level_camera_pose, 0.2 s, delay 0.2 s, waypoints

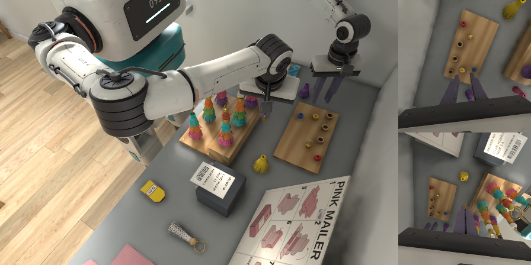R 145 572 476, 11 97 23, -93 2 37, 1. L 358 657 596, -1 100 1, -100 -1 5, 33. Base. Camera 773, -7 81 59, 100 8 0
R536643369511597523407502537001 L590664399499600501400499505033 B500500500

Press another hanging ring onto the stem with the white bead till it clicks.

R527636372511597523409501541000 L592672399500600500400500505033
